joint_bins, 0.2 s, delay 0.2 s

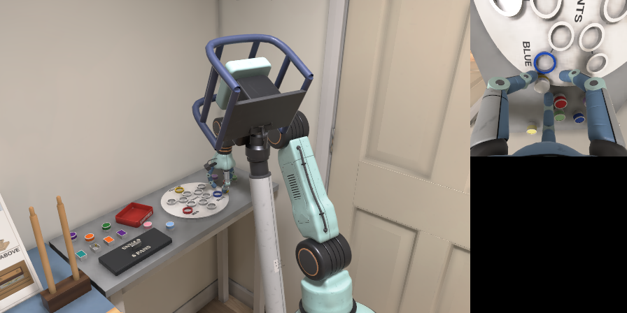R joints -3 11 87 2 65 12, 528 35 34, 5 5 -100, 98 -18 4, 42, tips 0 -29 146, 25 14 147, -26 15 147. Torso joints 16. Base. Camera -656 670 787, 78 -46 -42, -51 -86 0

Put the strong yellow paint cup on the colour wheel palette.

128 128 128 128 128 128 49 128 127 128 127 128 128 127 128 128 128 128 128 128
